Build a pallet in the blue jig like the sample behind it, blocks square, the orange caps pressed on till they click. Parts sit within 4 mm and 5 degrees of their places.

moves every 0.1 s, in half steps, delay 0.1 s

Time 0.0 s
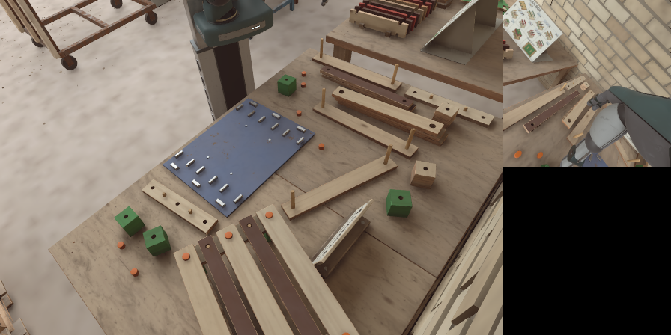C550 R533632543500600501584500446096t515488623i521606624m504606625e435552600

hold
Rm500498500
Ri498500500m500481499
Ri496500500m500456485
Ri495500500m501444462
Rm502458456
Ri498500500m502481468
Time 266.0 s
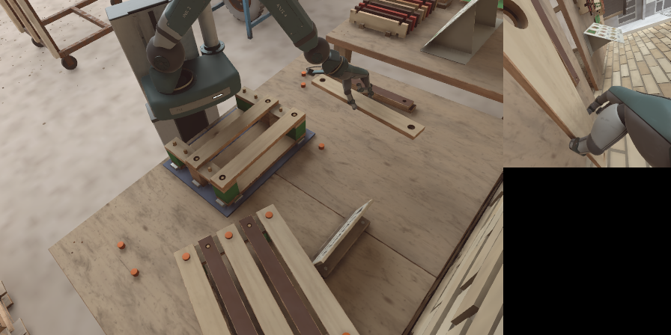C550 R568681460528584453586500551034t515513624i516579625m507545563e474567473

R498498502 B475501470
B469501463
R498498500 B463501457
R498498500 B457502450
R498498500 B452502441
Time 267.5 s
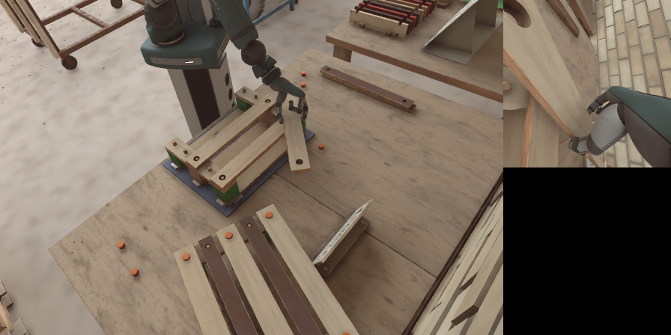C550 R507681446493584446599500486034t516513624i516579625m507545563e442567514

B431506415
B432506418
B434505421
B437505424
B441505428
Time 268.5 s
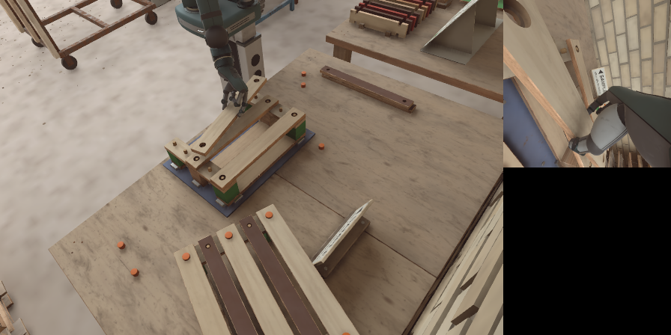C550 R460681465465584458577500436034t516513624i516579625m507545563e440567557

B471502467
B477501476
R500498500 B483501483
R502498498 B490501490
hold
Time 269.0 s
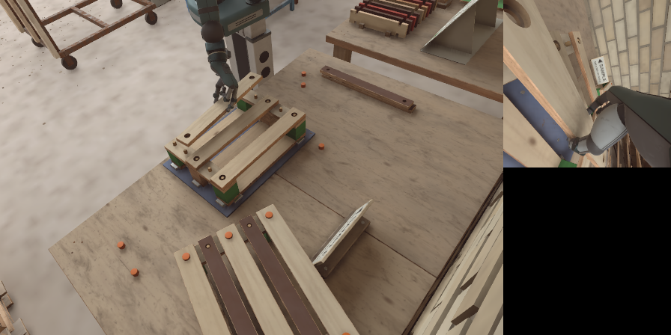C550 R452681473461584462569500427034t516513624i516579625m507545563e443567567

Rt500522496
hold
hold
R500498502
hold
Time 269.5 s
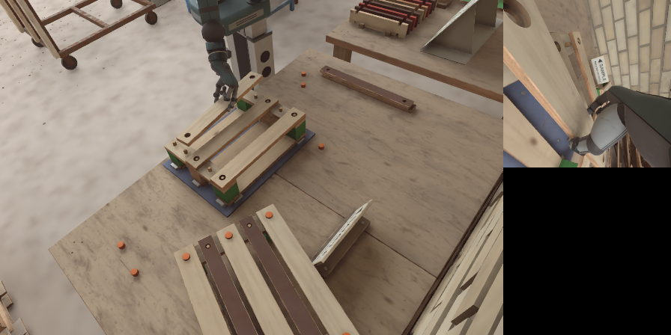C550 R453681473461584463569500427034t516513624i516579625m507545563e444567567

hold
hold
hold
R496500501 B500500500
R489504502500502500500
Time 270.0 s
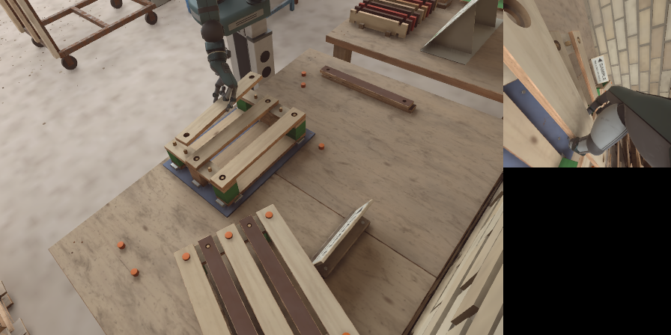C550 R452681473460584463568500427033t516513624i516579625m507545563e443567567

R481508504500504500500
R474510506498506498500
R468512507498508498500
R465514509498508500500
R466514507498506500500
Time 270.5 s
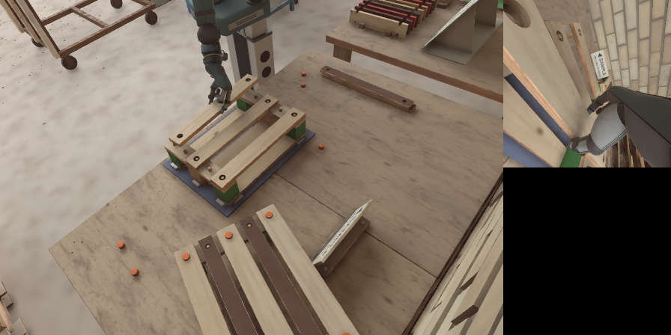C550 R446684474460584464565499424033t516513624i516579625m507545563e441567566

R470512506498506500500
R478508505t499522496
R487504503500504500500
hold
hold
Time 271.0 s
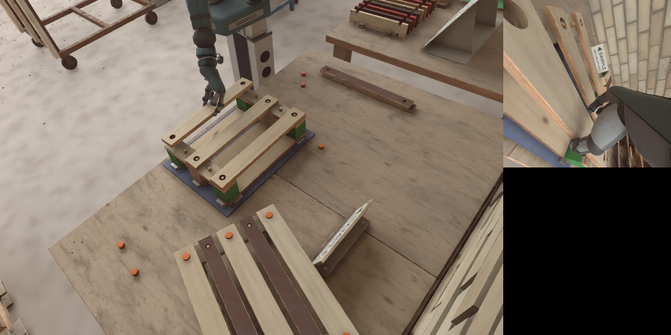C550 R440686475459584465562497421033t515513624i516579625m507545563e439568565

R498498502
hold
hold
hold
R500500500
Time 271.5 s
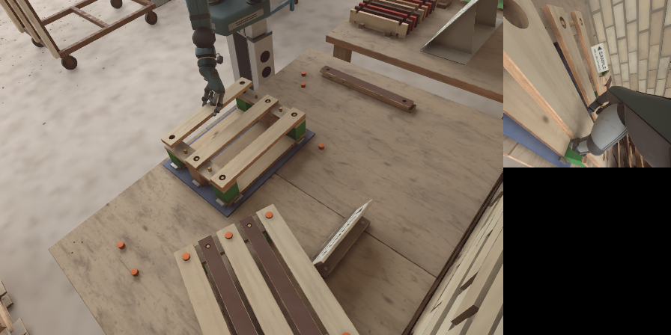C550 R440686475458584465561498421033t515513624i516579625m507545563e439568565

R502502500498502498500
R502504500
R500508502
R500510500498502500500
R500514500497502497500
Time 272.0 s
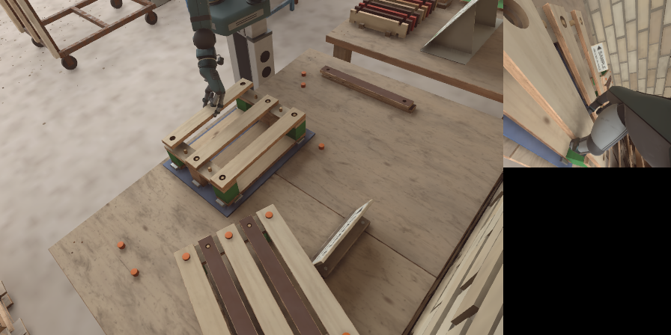C550 R440688475459584465561496421033t515513624i516579625m507545563e439569564

R500514500
R500512502
R500508502
R500506502
Rt502522496
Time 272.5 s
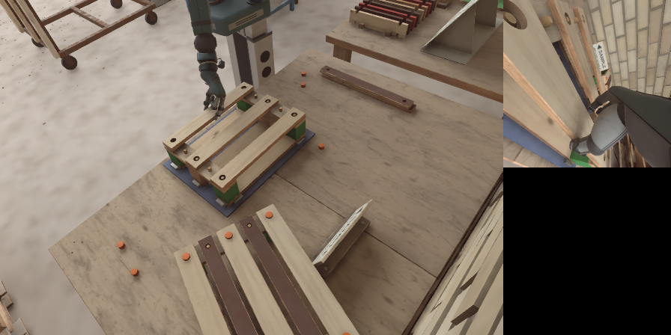C550 R440691475460584464560495420033t515513624i516579625m507545563e439571562

R500500500
hold
hold
R500504500
R500510500t501517498i501483498
Rt500506500i500494500
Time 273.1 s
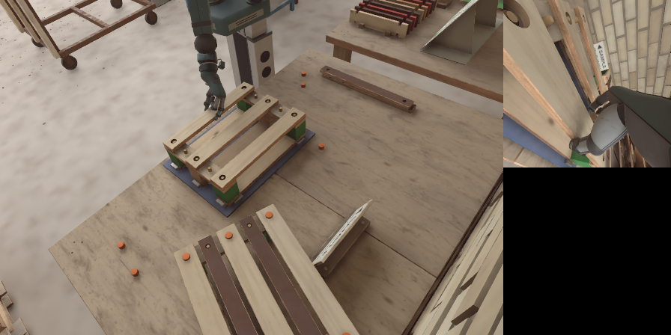C550 R440692475460584464560495420034t515513624i516579625m507545563e439572562

Rt500499500i500501500
Rt501496500i500503500
Rt501495500i500504500
Rt501494500i500506500m500499505
Rt501497500i500504500m500498507
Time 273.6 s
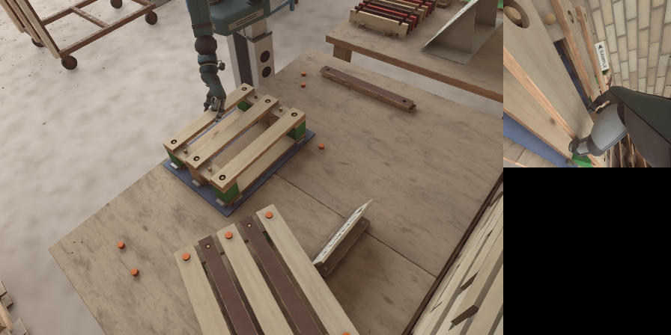C550 R440693475460584464560495420039t515510624i516583626m507545563e439573561

Rt500499500m500499509
R500496502
R500480502m500501504
R498464498500502498500t500506500i500495500m500501502
R495462487504510491500t500512500i500489500
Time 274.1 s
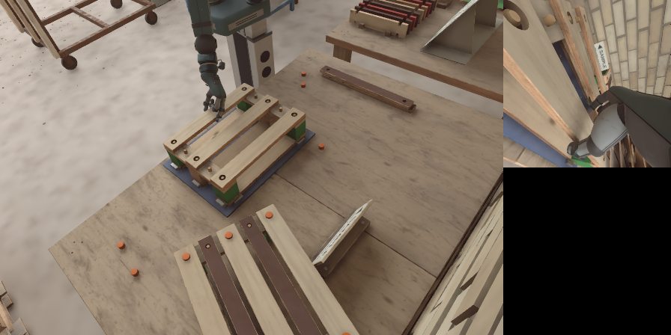C550 R440691475460584464560495420043t515507624i516586626m507543573e439572562

R489474475508518481500t500512500i500489500
R485484466509524477500t500510500i500489500
R484488464510528476500t500501500i500497500
R485488466510528476500t501508499i501490498m500500498
R485490468510528476500t500502500i500498500m500500501
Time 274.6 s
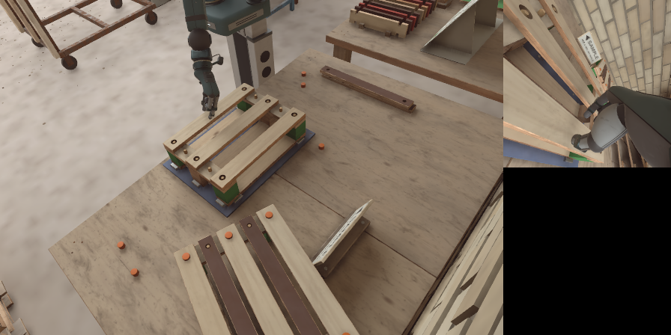C550 R438685469468592476545492411023t515520624i516573626m507544574e437570563

R483490465510528476500t500506499i500492499m500499500
R483490465510530476500t499498500i499502500m500500501
R485490466509530477500t499499500i499503500
R485490468509530477500t500498501
R483490467509530479500
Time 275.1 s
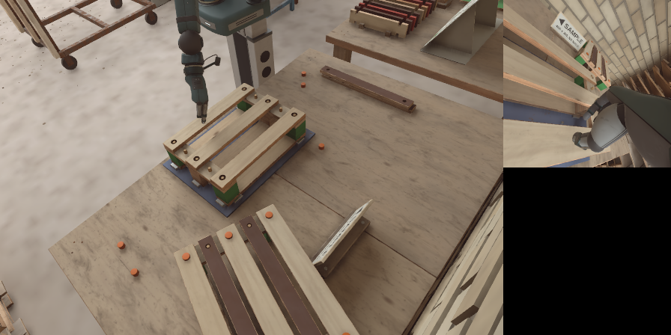C550 R435683461485598491519494402019t515523624i515569625m507544574e435574560

R484490470507528479500
R489492475505522485500
R491496484504514491500
R494498492501508494500
hold
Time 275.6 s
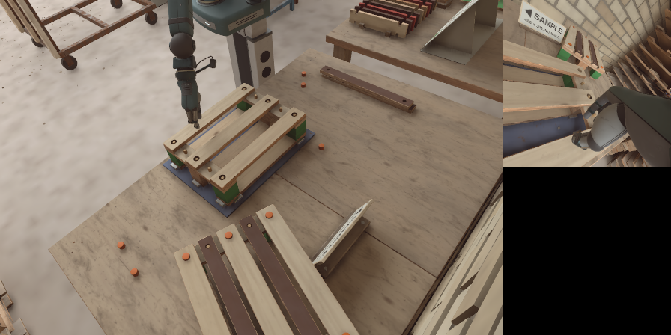C550 R433681454499600500497500400021t515522625i515572625m507544574e433578556

hold
hold
R500500500 B502500501
B507500502
B515500505
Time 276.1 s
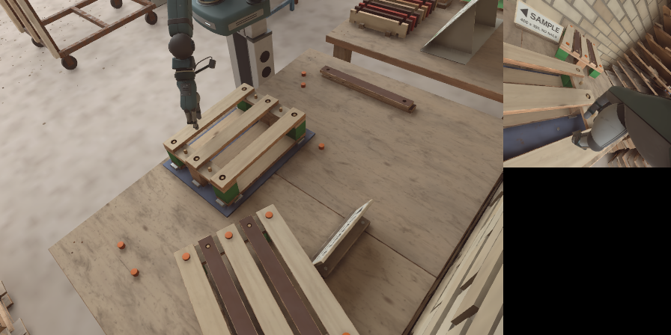C550 R433681454500600500496500400021t515522625i515572625m507544574e433578556

B524500507
B533500509
B541500511
B547500514
B554501516
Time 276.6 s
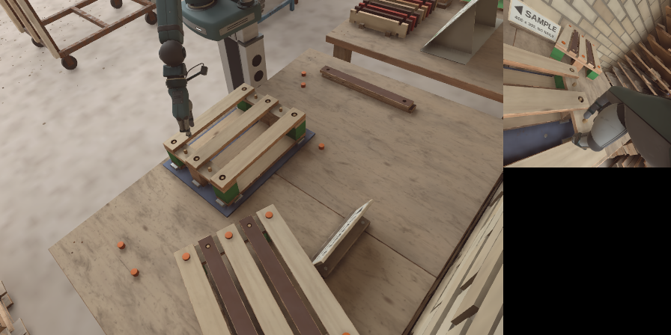C550 R426681444500600500499500400021t515522625i515572625m507544574e425578547

B559501519
B564501520
R500500500 B568501521
R502500500 B572501523
B573501524
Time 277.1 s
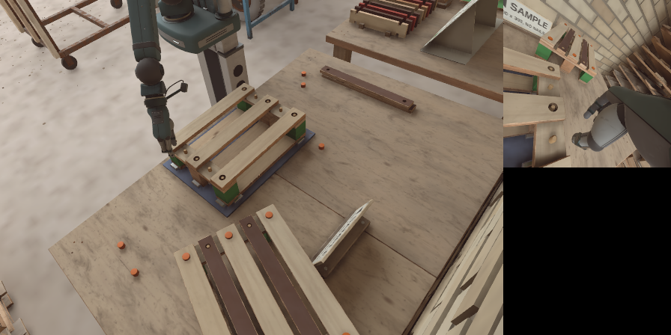C550 R415681423500600500506500400021t515522625i515572625m507544574e406578526

B574502524
B574502524
B573502523
B572501522
B569501521
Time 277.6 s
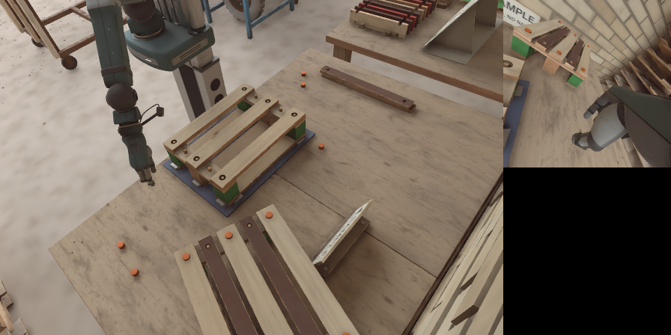C550 R403681397500600500515500401021t515522625i515572625m507544574e386578499

B565501520
B560501520
B555501518
R498498500 B548501516
B541501513
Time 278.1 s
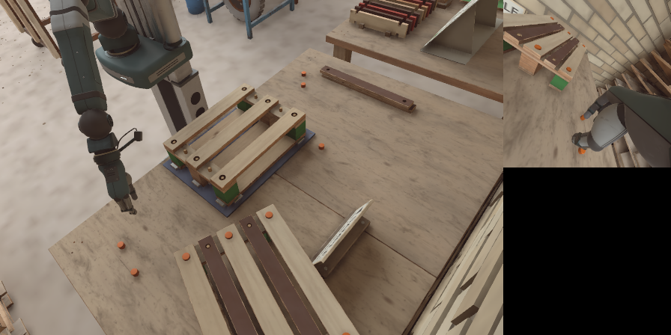C550 R395681374500600500522500402021t515522625i515572625m507544574e370578474

B534501510
B526500507
R500500502 B518500505
B509500503
hold
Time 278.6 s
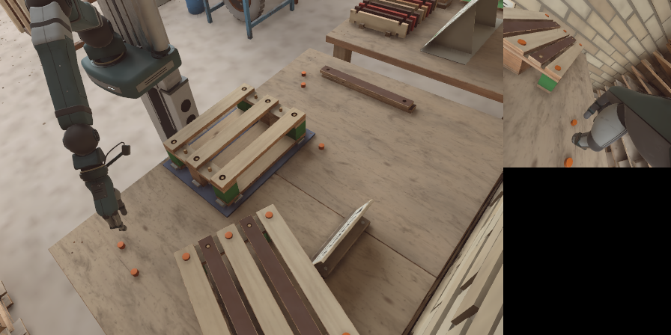C550 R391681363500600500525500403021t515522625i515572625m507544574e362578462

hold
R499518487 B500500500
R495540468500502500500
R491564447
R492580435500504500500
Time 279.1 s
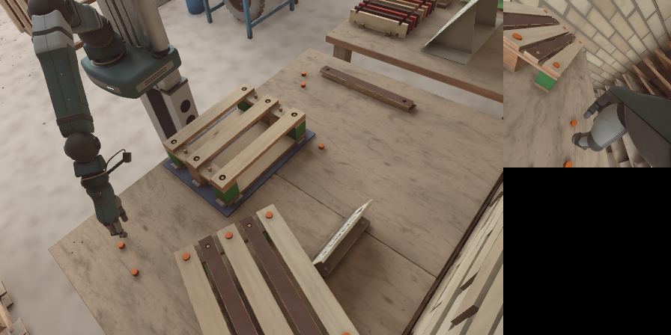C550 R391686359500600500524500403021t515522625i515572625m507544574e362582458

R491588430
R489584432498504500500
R489568446
R494546464
R496522481
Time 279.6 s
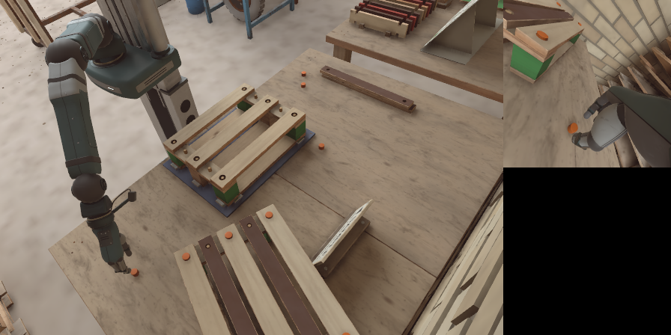C550 R389706344500600501521501402021t515522625i515572625m507544574e363608446

R498508491
hold
hold
R500518500
R500536500
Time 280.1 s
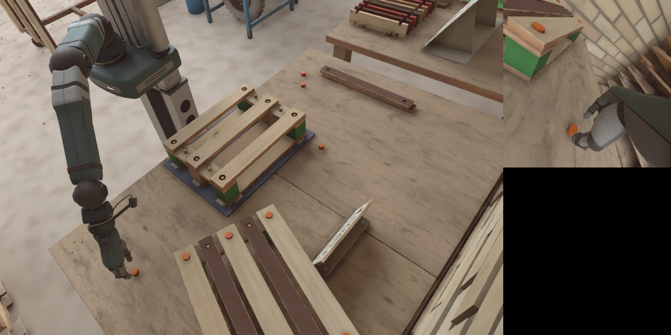C550 R389708342500600500521500402021t515522625i515572625m507544574e363613445

R500542500
R500532500
R500518500
hold
hold
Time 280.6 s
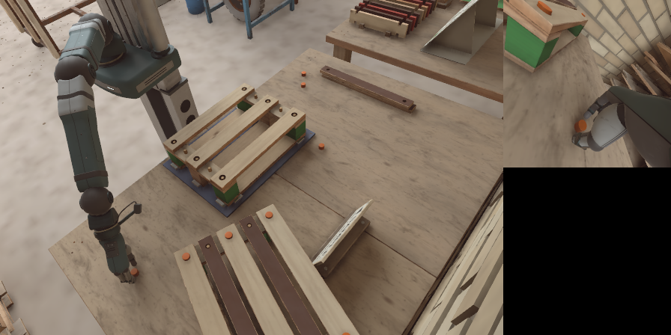C550 R389716342500600500521500402021t515522625i515572625m507544574e363619444

Rt500507500i500496500
hold
Rt500507500i500495500
Rt500506500i500495500
Rt500505500i500495500
Rt499505500i500495500
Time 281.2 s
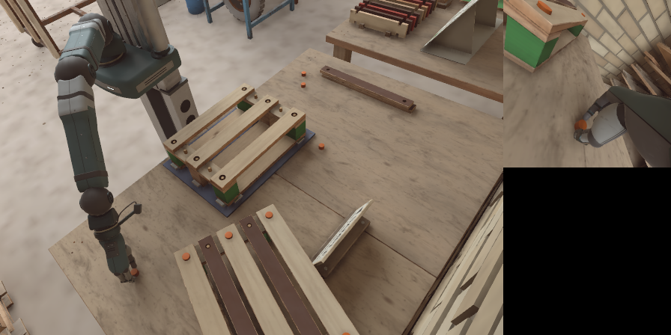C550 R389716342500600500521500402010t515530625i515567625m507544574e363619444

Rt500505500i501495500
Rt500506498i501495499
Rt502511496i502490497m500500497
Rt502516494i502485495
Ri502485495m500500497
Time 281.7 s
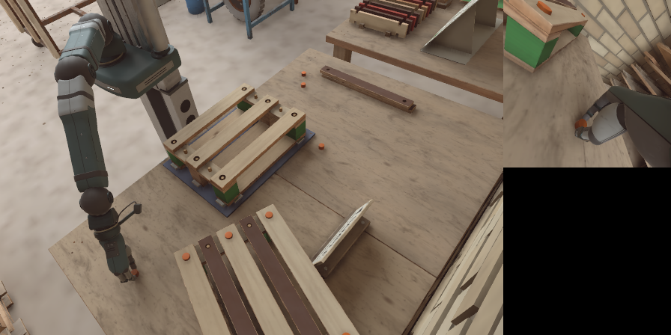C550 R389716342500600500521500402005t515533625i516564626m507544573e363619444

Rt501516495i502484495m500500497
Rm500500497
Rm500500497
hold
R500498500t502516495m500500497
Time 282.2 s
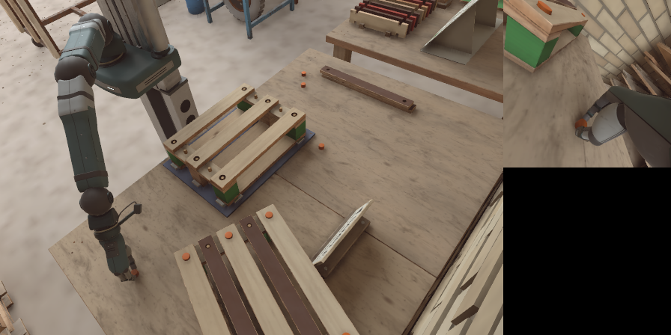C550 R389716342500600500521500402005t515534624i515563625m507544568e363619444

R500488502
R500476502
R500464500m500500497
R500456500
R500458500
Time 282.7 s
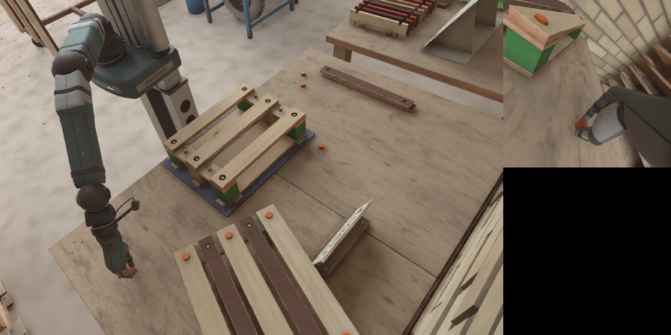C550 R389711342500600500521500402005t515534624i515563625m507544564e363616444

R498466502
R498480500
hold
hold
hold
hold
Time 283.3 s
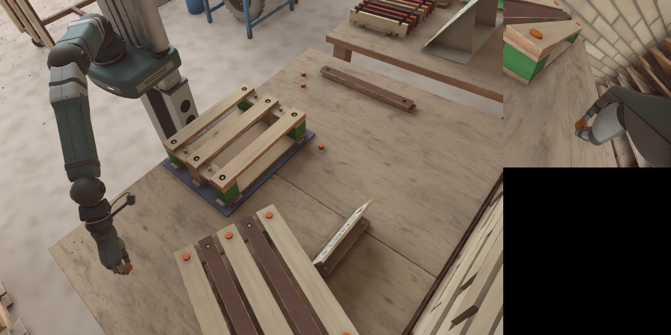C550 R389705342500600500521500402005t515534624i515563625m507544563e362611445

R510494519
R522486540500496500500
R537476566500492500500
R545470582500490500500
R551468591500490500500
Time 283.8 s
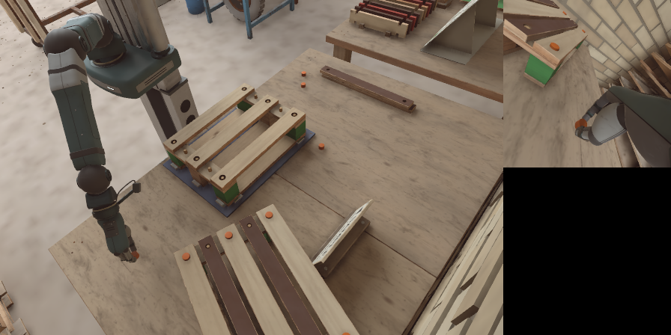C550 R394702351500600499525499403005t515534624i515563625m507544563e364602448

R553468594502488500500
R555468594502488500500
R555466594502486500500
R555468594502486500500
R555468594502486500500
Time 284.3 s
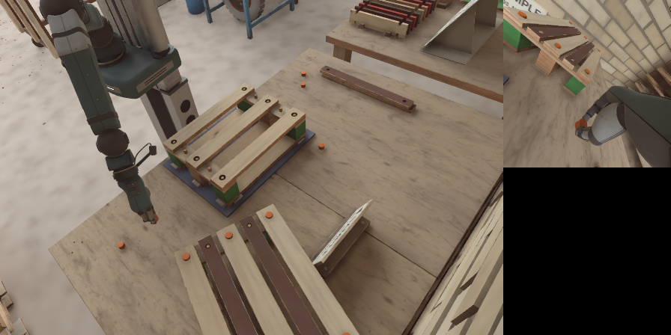C550 R406693375500600499535499406005t515534624i515563625m507544563e369582460

R557468595502484500500
R557468595502484500500
R557468595500484500500
R555468594502482500500
R555466594502482500500
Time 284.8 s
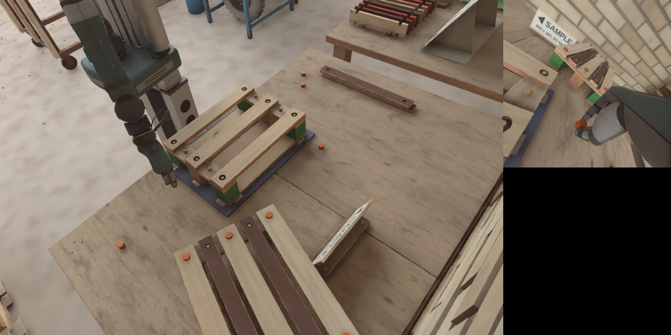C550 R419685400500600499548499412004t515534624i515563625m507544563e373569474

R557468593502482500500
R554480590500482500500
R548496578500484500500
R532518550502490500500
R516532520
